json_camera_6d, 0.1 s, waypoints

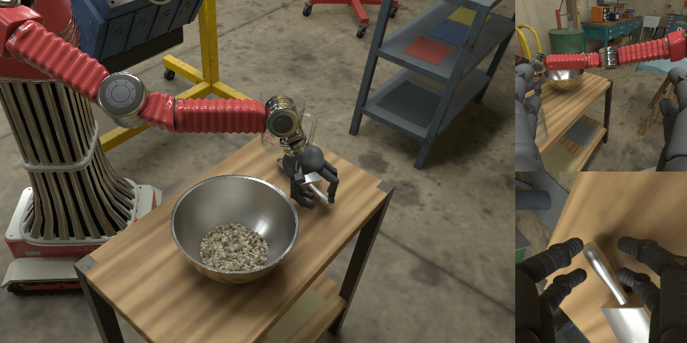R 150 59 1082, 42 75 51, -90 29 32, 33, tips 18 -25 146, 18 24 147, -18 24 147, -18 -24 147. L -138 -577 1191, -18 72 -67, -98 -17 9, 126, tips 18 74 147, 18 -74 147, -18 -74 147, -18 74 147. Camera 828, 6 -72 -69
{"right": {"position": [0.150, 0.059, 1.082], "rotation": [-0.092, 0.594, -0.799, -0.902, 0.290, 0.319], "gripper": 0.033, "thumb": [0.018, -0.025, 0.146], "index": [0.018, 0.024, 0.147], "middle": [-0.018, 0.024, 0.147], "ring": [-0.018, -0.024, 0.147]}, "left": {"position": [-0.138, -0.577, 1.191], "rotation": [0.046, -0.674, -0.738, -0.982, -0.166, 0.091], "gripper": 0.126, "thumb": [0.018, 0.074, 0.147], "index": [0.018, -0.074, 0.147], "middle": [-0.018, -0.074, 0.147], "ring": [-0.018, 0.074, 0.147]}}

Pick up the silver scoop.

{"right": {"position": [0.150, 0.056, 1.085], "rotation": [0.039, 0.600, -0.799, -0.904, 0.362, 0.227], "gripper": 0.033, "thumb": [0.018, -0.024, 0.146], "index": [0.018, 0.024, 0.147], "middle": [-0.018, 0.024, 0.147], "ring": [-0.018, -0.024, 0.147]}, "left": {"position": [-0.138, -0.577, 1.191], "rotation": [0.045, -0.674, -0.738, -0.982, -0.165, 0.091], "gripper": 0.126, "thumb": [0.018, 0.074, 0.147], "index": [0.018, -0.074, 0.147], "middle": [-0.018, -0.074, 0.147], "ring": [-0.018, 0.074, 0.147]}}
